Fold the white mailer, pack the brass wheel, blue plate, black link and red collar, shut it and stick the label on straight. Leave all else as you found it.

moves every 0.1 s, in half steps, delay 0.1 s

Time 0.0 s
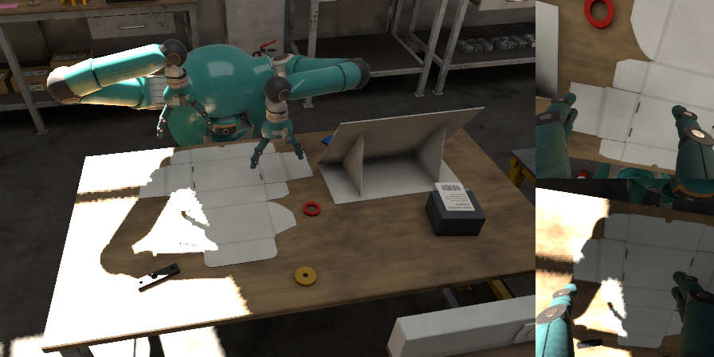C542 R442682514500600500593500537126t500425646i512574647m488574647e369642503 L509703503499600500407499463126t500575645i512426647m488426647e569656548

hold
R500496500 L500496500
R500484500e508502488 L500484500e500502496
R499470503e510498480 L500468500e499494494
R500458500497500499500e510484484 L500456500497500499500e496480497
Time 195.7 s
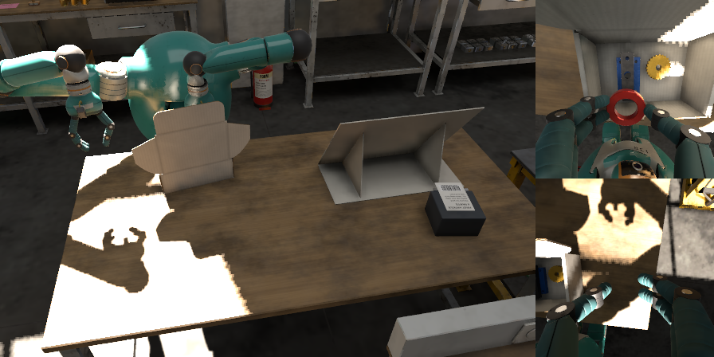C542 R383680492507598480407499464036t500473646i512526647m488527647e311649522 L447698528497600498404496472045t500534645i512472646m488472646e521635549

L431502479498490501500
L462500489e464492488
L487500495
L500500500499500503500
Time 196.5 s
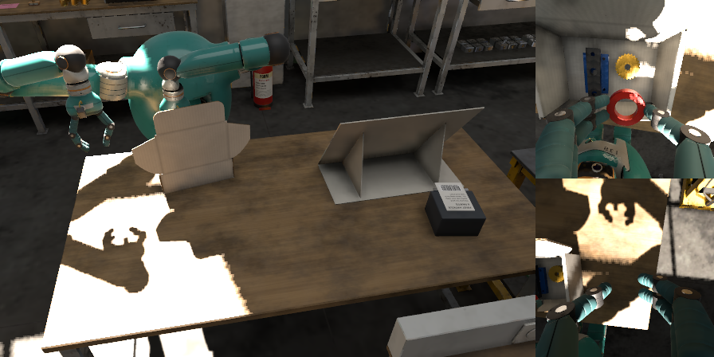C542 R383680492507598480407500464036t500473646i512526647m488527647e310649522 L432699523496600497407495465045t500534645i512472646m488472646e507634543

L496564497
L496574497
L495570498
L496558500
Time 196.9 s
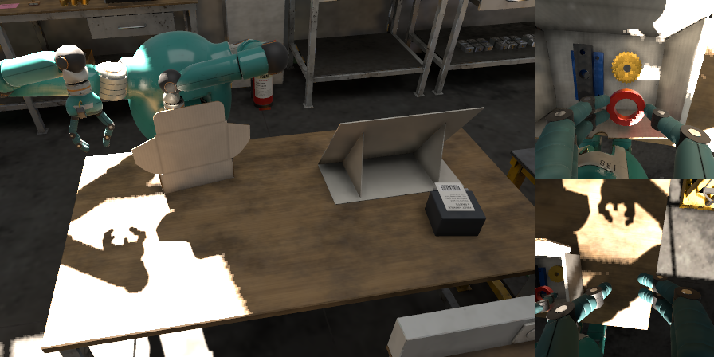C542 R383680492507598480407500464036t500473646i512526647m488527647e310649522 L431711523496600497406495465045t500534645i512472646m488472646e506640539

L497544499e494516492
L499534498
L500518500
hold
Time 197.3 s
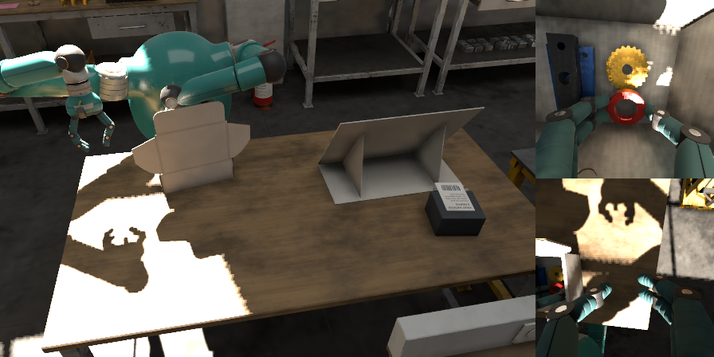C542 R382680492507598480407500464036t500473646i512526647m488527647e311649522 L430722522496600497406495465045t500534645i512472646m488472646e505645537

hold
Lt500486497i500510498m500511498
L502502499t500494499i500504499m500504499
Lt500501500i500499500m500499500
Lt500502500i500498500m500498500
L500500500t500503500i500497500m500497500
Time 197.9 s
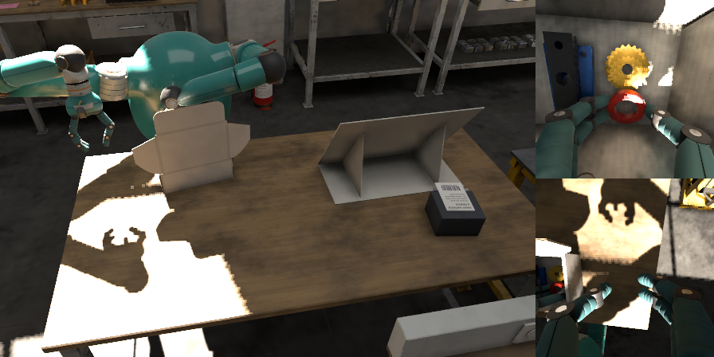C542 R383680492507598480407500464036t500473646i512526647m488527647e311649522 L430722523496600496406495465047t500535645i512471646m488471647e505645537

L500496500t500503500i500496500m500496500
L500476500t500504500i500493500m500493500
L502452499t500502500
L503430501t500499500m500496500
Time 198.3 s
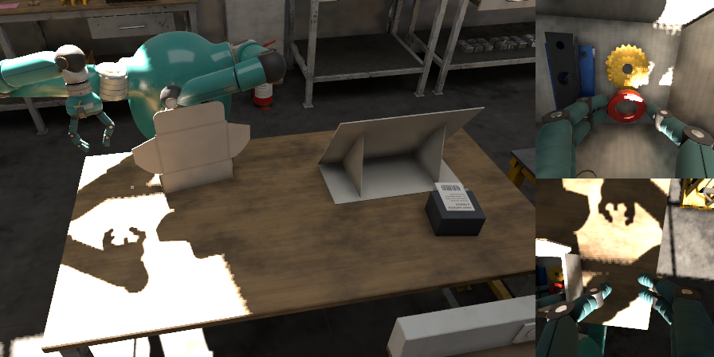C542 R383680492507598481407500464036t500473646i512526647m488527647e311649522 L430720523496600497406495465055t500539645i512467646m488467647e505644537

L504420503
L503416501
L503418501
L501432502e500466518
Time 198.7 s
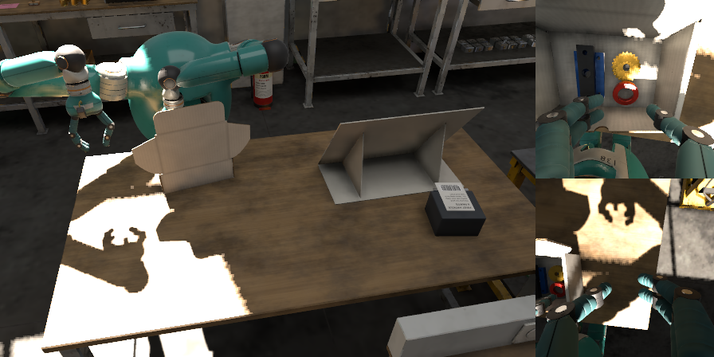C542 R383680492507598480407500464036t500473646i512526647m488527647e311649522 L431704523496600496406495465058t500538645i512464646m488463647e506637541

L501450502e496470515
L501474502e497484508
L500492500
hold
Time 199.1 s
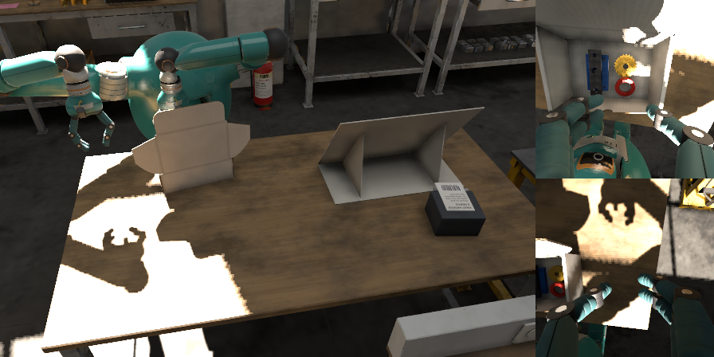C542 R383680492507598480407500464036t500473646i512526647m488527647e310649522 L431693523496600496406495465058t500538645i512463646m488463647e506631544

hold
L500500500
hold
R500494500 L500496500
R500480500499500498500e498486501 L500482500499500498500e501504493
R501464502e498472501 L500464500497500499500e501496493
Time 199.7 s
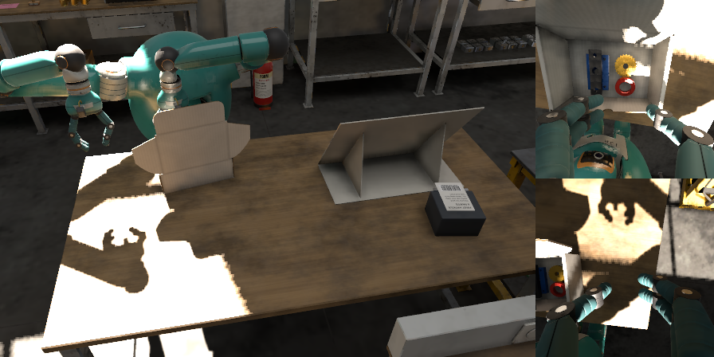C542 R382679492507598480407500464036t500473646i512526647m488527647e311649522 L431692523496600497406495465058t500538645i512463646m488463647e506631544

R501450502497500499500e502464499 L498450501e499482498
R499444503e506470493 L501446502e498476501
R499450503e504468494 L501450502499500498500e496470506
R498456501500500500500e502464499 L498454501e495464509
